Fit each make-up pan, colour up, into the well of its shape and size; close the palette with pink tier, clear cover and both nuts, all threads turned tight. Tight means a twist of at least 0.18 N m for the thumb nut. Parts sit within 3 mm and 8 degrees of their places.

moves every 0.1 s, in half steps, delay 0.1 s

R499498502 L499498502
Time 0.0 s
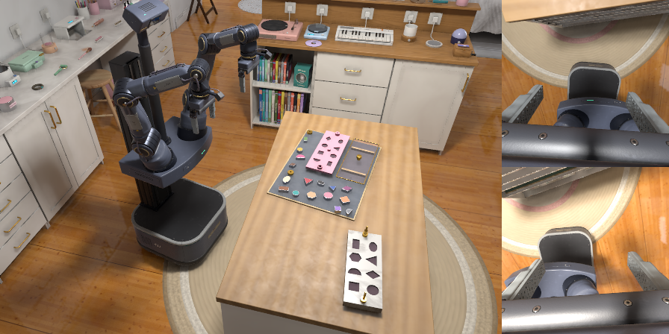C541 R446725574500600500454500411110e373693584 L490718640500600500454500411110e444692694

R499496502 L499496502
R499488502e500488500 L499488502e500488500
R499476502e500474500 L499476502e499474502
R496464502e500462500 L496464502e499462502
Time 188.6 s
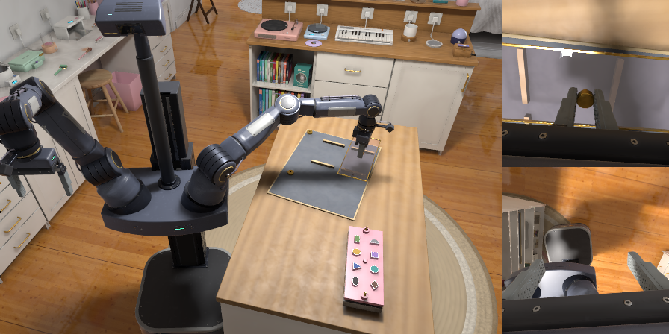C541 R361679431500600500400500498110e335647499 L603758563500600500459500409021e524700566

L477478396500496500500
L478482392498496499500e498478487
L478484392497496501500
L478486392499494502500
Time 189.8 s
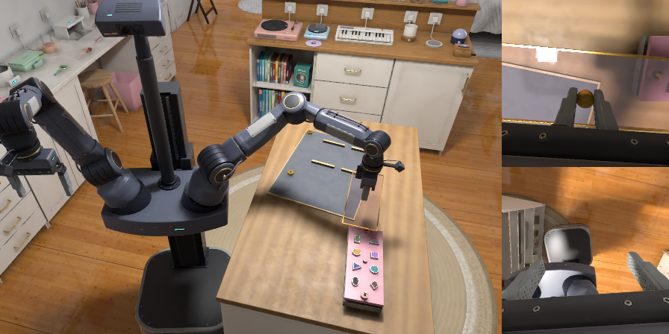C541 R362679431500600500400500498110e335648499 L591752494500600501469501405021e531690545

L477496396498496499500
L477496394499496502500e526516436
L477496396499494502500e524520430
L478498392
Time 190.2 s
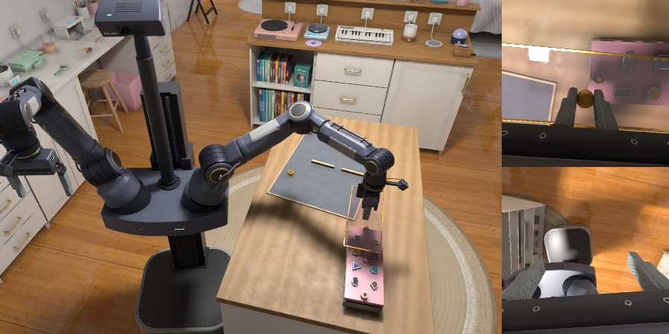C541 R362679431500600500400500498110e335647499 L586752468500600500473500404021e537692531

L477500394498496499500
L478502399499496497500
L480504407501496498500
L482504423500496500500
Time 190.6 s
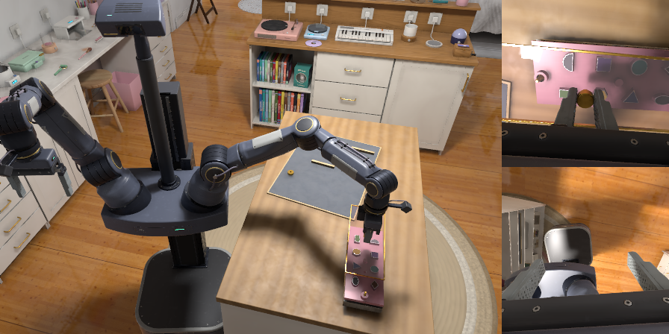C541 R361679431500600500400500498110e335648499 L583753449500600501476501403021e539696514

L485506444
L492506467
L496504483
hold
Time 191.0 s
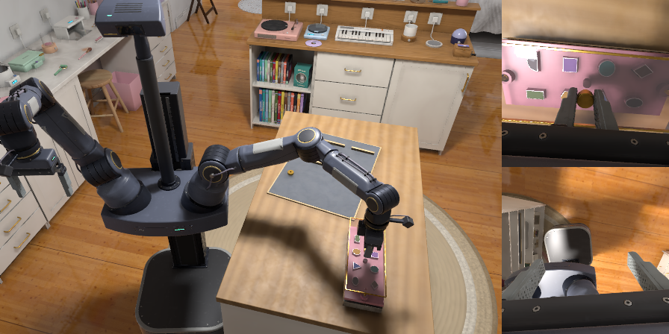C541 R362679431500600500400500498110e335648500 L581755440500600500477500403021e540699506

hold
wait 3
L498494503
hold
L498496503
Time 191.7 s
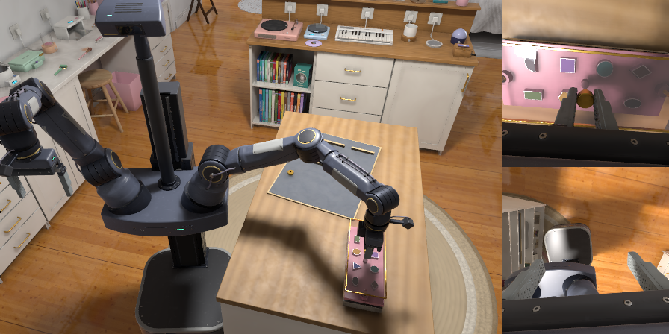C541 R361679431500600500400500498110e335648499 L581755440500600500477500403021e540699506

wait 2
L499504502
L501510503
L501510503
L498506503
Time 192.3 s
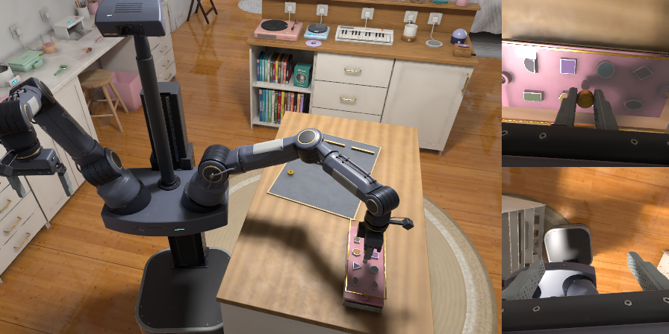C541 R362679431500600500400500498110e335648499 L582757440500600500477500403021e540700506

L496504502
L496506502
L497508501
L499510502
